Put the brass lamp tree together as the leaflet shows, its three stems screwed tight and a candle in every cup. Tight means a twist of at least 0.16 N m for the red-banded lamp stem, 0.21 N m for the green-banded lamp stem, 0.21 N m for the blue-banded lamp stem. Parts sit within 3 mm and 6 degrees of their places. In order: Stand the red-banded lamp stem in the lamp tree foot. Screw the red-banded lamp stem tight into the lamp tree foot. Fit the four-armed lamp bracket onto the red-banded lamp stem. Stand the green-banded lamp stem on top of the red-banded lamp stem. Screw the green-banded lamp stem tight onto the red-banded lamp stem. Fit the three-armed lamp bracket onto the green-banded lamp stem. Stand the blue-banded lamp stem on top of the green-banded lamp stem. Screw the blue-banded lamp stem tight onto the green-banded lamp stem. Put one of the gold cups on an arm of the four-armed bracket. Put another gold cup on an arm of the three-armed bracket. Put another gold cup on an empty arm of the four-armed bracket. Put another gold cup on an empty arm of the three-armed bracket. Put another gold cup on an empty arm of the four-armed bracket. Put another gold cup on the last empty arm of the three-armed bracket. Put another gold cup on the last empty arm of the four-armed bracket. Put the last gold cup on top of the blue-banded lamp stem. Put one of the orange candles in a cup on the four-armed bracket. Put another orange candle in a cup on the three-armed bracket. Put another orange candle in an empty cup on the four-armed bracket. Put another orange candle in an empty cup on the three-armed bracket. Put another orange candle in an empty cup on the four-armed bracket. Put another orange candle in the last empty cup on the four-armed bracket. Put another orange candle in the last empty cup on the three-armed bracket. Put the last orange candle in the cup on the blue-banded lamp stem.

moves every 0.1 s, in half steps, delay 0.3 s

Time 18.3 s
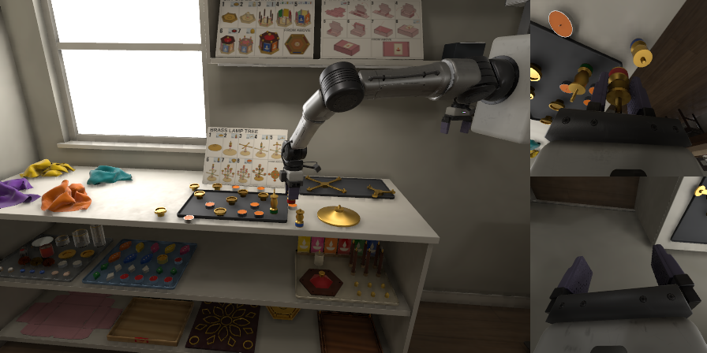C520 R717566591500600500402500481094e797523577 L532612513499600500519500402031e551509456

L613510521
L611512520
L606516516
L588518514e497522535
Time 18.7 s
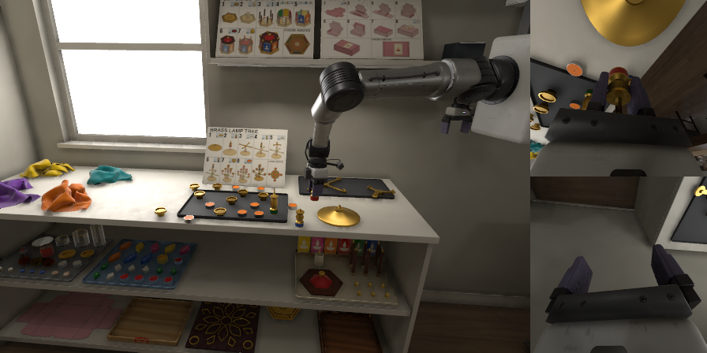C520 R717566590500600500402500481094e797523577 L556613518499600500519500402031e551510458

L565518509
L534508507
L511504499
hold
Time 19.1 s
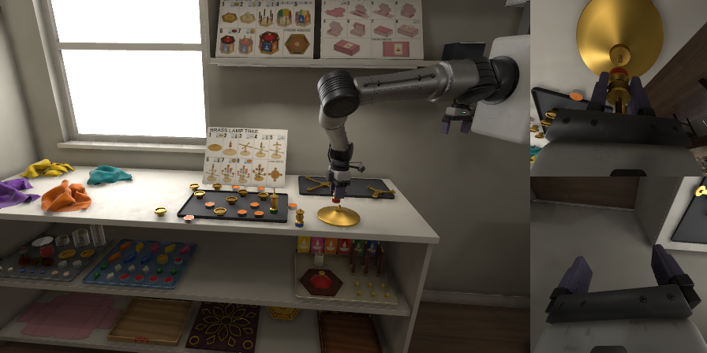C520 R717566591500600500402500481094e797523577 L576617521500600500519500402031e550515465

hold
L499502502
L500504500
L500506500
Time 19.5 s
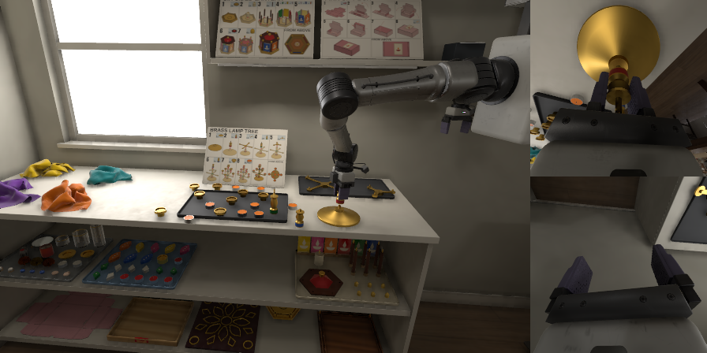C520 R717566591500600500402500481094e797523577 L576617521500600500519500402031e550516466

L500508500
L500510500
L500508500
L500508500
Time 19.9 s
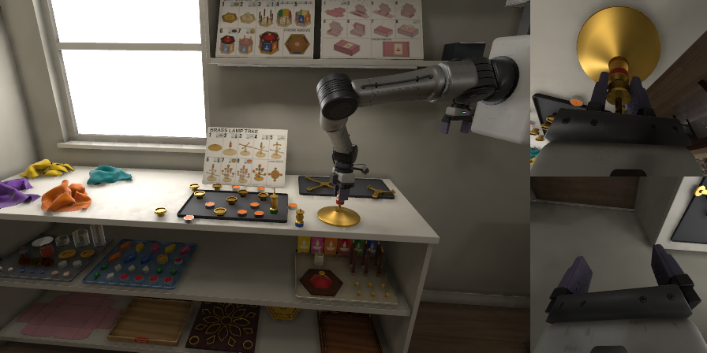C520 R717566590500600500402500481094e797523577 L576619521500600500519500402031e550517467

L500510500
L500510500
L499510502
hold
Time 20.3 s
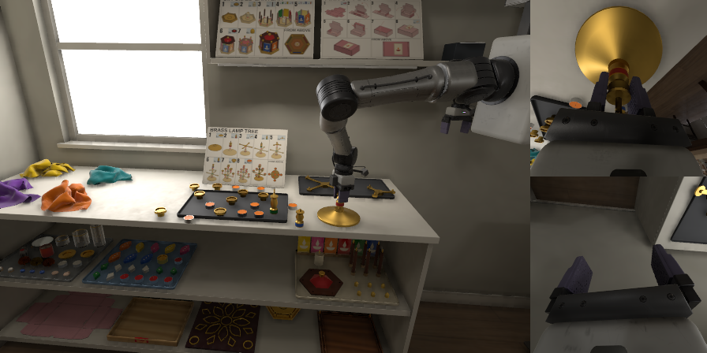C520 R717566590500600500402500481094e797523577 L576621521500600500519500402031e551518468

hold
hold
L500500500500548500500
L500500500500598500500
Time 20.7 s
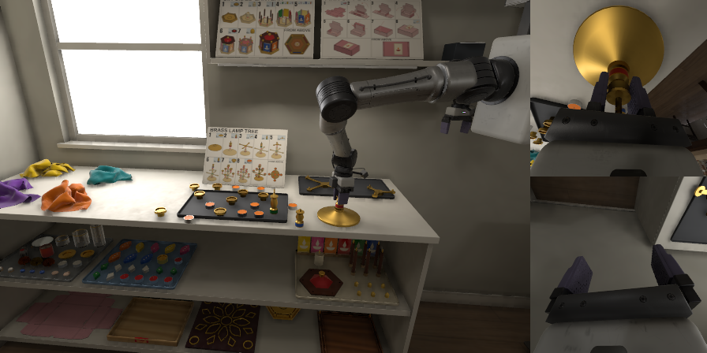C520 R717566590500600500402500481094e797523577 L576622521500600500519500402031e551519468

L500500500502618501500
L500500500502618501500
L500500500500618500500
L500500500500620500500e499494504
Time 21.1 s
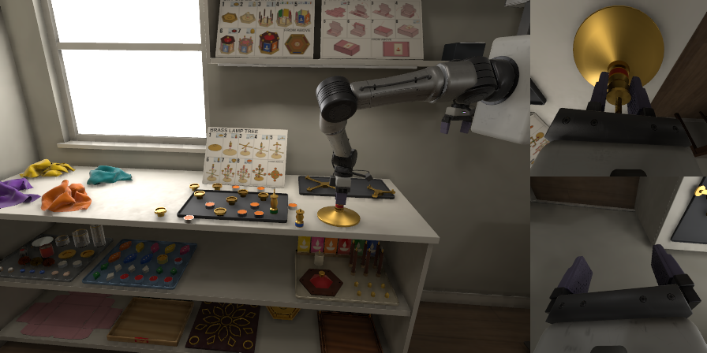C520 R717566590500600500402500481094e797523577 L576622521500600500463500407031e551519468

L500500500500620500500
L500500500500620500500
L500500500500620500500
L500500500500620500500
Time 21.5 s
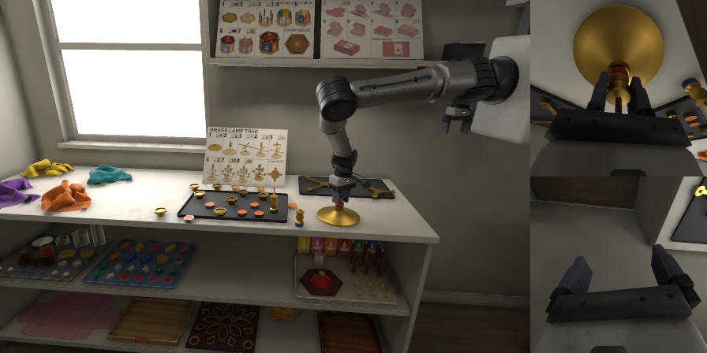C520 R717566591500600500402500481094e797523577 L576622521500600500405500468031e551518469

L500500500500618500500e499496508
L499500502500620500500
L499500502500620500500
L500500500500620500500
